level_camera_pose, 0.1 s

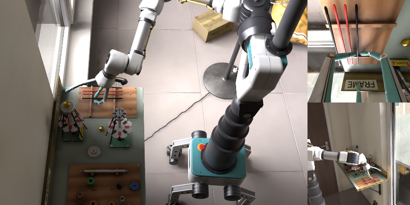R -182 1467 938, -37 93 -1, -44 -18 -88, 88, tips 0 -14 200, 12 6 200, -108 63 186. Base. Camera 1493, 5 84 53, 100 -6 0
R455867484463593499456482412088t500500500i500500500m500500500 B500500500

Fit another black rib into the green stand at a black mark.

Rt500502501i498499500
